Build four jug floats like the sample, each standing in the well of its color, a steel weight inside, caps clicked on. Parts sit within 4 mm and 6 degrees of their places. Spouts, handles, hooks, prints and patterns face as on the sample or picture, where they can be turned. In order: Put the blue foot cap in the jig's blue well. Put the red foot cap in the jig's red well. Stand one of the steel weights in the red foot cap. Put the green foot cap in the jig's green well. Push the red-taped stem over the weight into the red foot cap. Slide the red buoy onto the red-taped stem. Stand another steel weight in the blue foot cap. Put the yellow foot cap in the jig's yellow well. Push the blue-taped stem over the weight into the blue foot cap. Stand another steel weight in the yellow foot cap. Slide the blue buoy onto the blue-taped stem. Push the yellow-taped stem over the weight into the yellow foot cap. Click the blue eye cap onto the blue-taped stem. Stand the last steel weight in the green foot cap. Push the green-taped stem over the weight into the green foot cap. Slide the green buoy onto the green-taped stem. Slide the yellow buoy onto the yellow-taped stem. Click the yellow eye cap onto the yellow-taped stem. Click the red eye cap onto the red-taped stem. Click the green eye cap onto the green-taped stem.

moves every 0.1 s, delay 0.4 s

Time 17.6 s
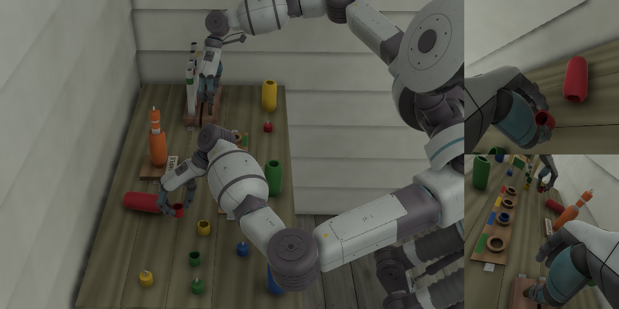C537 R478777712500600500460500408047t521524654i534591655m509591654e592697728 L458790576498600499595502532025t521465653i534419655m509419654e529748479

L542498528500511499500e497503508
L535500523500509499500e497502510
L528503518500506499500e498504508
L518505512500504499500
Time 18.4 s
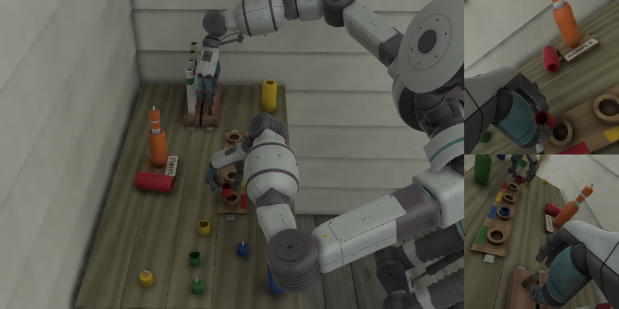C537 R477779715500600501461501408047t521524654i534591655m509591654e590699727 L493789596499600499600501497025t521465653i534419655m509419654e529750481

hold
hold
Rt500503499i499498499
R500501500t500507499i499495499m500496500 L501503499501500501500
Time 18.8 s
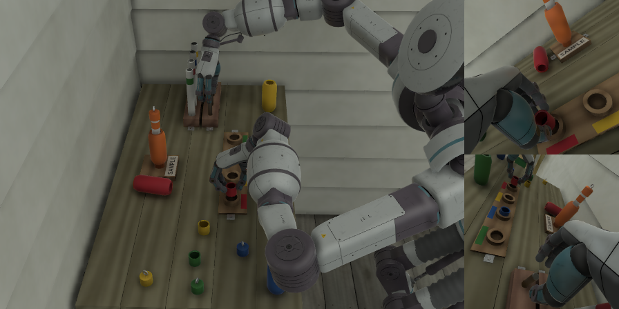C537 R477779715500600501461501408047t521524654i534591655m509591654e590699727 L495790598500600499600500495025t521465653i534419655m509419654e529752482

Ri500495500m500493500 L501505499502500501500
Rt500504500m500495500 L501507499502500501500
Rt500503500i500496500m500495500 L500507500502500501500
Ri500495500m500496500 L500507500
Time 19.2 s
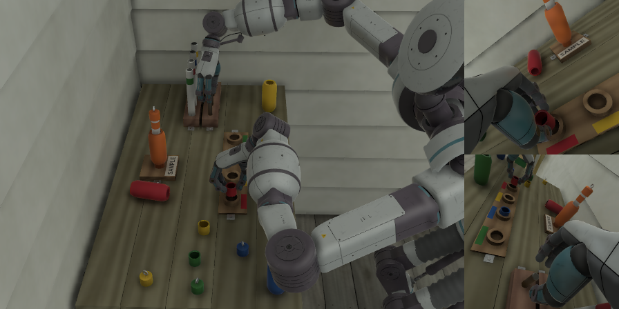C537 R477779715500600501461501408046t521525654i534591655m509591654e590699727 L495790598500600499600500495025t521465653i534419655m509419654e529752482

Rt500503500 L500506500
Rt500501500i500499500m500499500 L500506500
Rt500505499i500498499m500498499 L500508500
Rt500501500i500499500m500499500 L500509500
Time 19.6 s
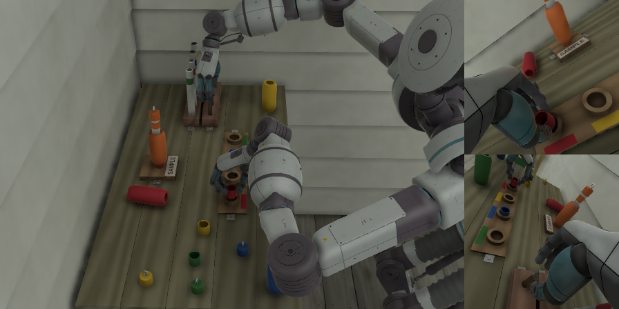C537 R477779715500600501461501408034t522531653i534586655m509585654e590699727 L496793598498600502600502495025t521465653i534419655m509419654e530754480

Rt500501500m500499500 L500509500
Rt500504500i500498500m500498500 L500506500
Rt500499500i500501500m500501500
Rt500499500i500501500m500501500
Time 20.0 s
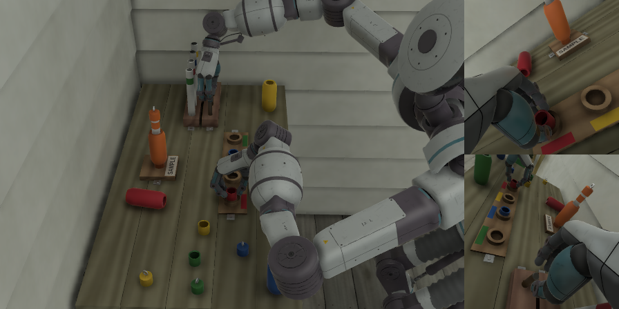C537 R477779715500600501461501408027t522534653i534582654m509582654e590699727 L496796598499600502600502495025t521465653i534419655m509419654e531756480

L500502500500500500500
hold
hold
R500505500i500499500m500499500 L500501500t502493499i499504499m500503499e499496499
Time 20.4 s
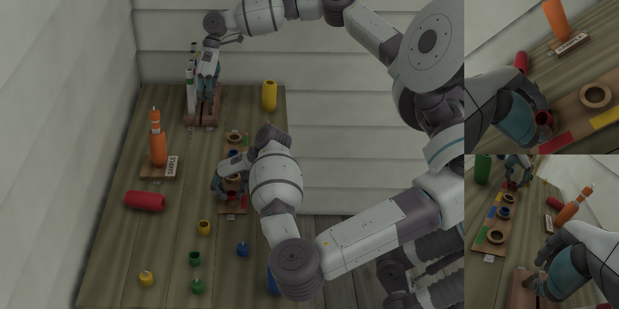C537 R477779715500600501461501408023t522537653i534580654m509580654e590699727 L496798598498600502600502495025t521465653i534420655m509419654e531757479

R500511500t500503500i500496500m500496500 L500500500t501498500i500501500m500501500
R501519500 Lt500501500i500499500m500499500
R500522500t500503500i500495500m500496500
R500521500t500503500i500495500m500496500 L500500500i500499500m500499500
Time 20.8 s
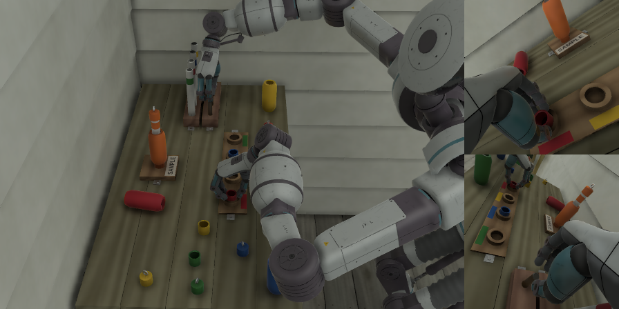C537 R477779715500600501461501408026t522535653i534581654m509581654e590699727 L496798598498600503600502495025t521465653i534420655m509419654e531757479

R500516500i500495500m500496500 Lt500500499i500499500m500499500
R500509500t500503500i500495500m500496500 Lt500503500i500496500m500496500
Ri500495500m500496500 Lt500507500i500491500m500493500
Rt499503500i500495500m500496500 Lt500508500i499489499m500492500
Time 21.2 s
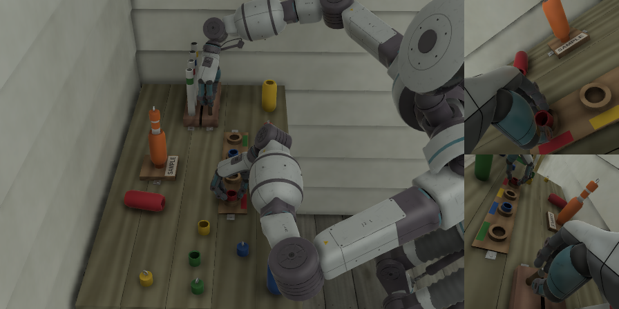C537 R478785715500600501461501408019t522538653i534577654m509577654e590701728 L496798598498600502600502495028t522467653i534419655m509418654e531756479

Rt499503500i500495500m500496500 Li500494500
Rt500499501i500499500m500498500 Li500498500
Rt501503499i499498499m500499499
Rt501509497i499496498m500497498
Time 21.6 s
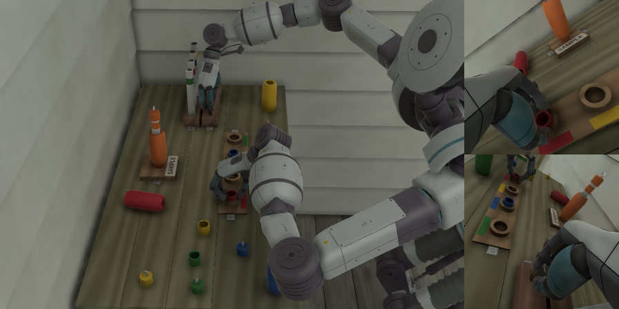C537 R478790715500600501461501408011t522541653i534571655m509572654e589703727 L496798598498600502600502495035t522470653i534414655m509414654e531756479

Rt501513496i499494498m500495497
R500499500t501509497i499495498m500496498 L500499500
R500494500t501507498 L500494500
R500487500 L500488499
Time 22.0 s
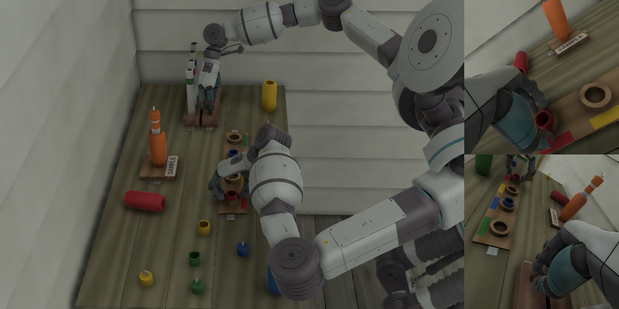C537 R478790715500600501461501408008t521541653i534569655m509570655e589703727 L496798598498600502600502495046t521476653i534408655m509409654e531756479

R500477500i499496499 L499483497500501500500
R501471499 L497481491500503500500
R501472493t501509498i499495499m499495499 L491485478500507500500
R503479485501502500500t501510497i499494498m499495498 L486492465500511500500e515487458
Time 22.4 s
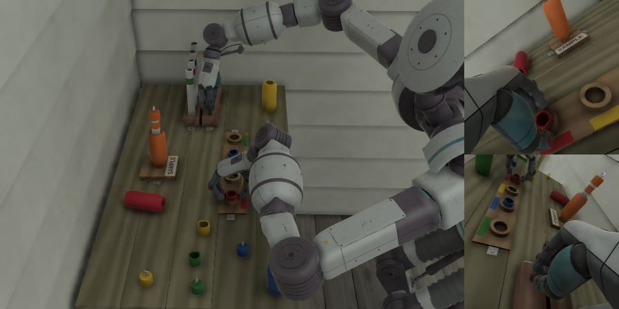C537 R478789715500600501461501408006t522543652i534568654m509570654e589703728 L496797598498600502600502495047t521476653i534408655m509409654e531756479

R505487470501504500500t501511497m499494498 L482498456500515500500e522487448
R508491457500505500500 L481499453500518500500e527488446
R510495448499507500500t501512497i498494498 L482500454500519500500e529490450
R511497444499508500500 L483500456500519500500e529490455
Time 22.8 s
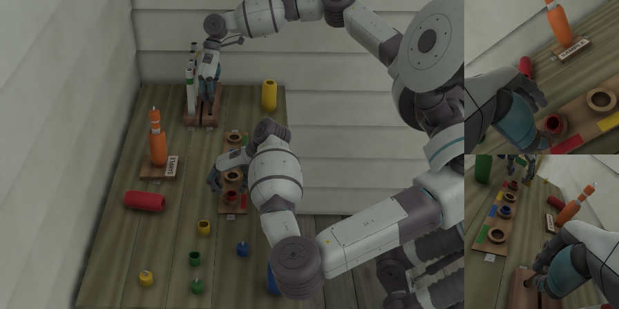C537 R478779714500600501461501408006t522543653i534568655m509570654e591699728 L494790594498600502600502490047t522476653i534408655m509409654e531752475

R511500443500509500500 L483502457500519499500e528491460
R511500442500510500500 L483501457500519499500e527490464
R510500442499511500500 L483501457500519499500e524490470
R511500442499512500500e497475491 L482501457500519500500e522491474
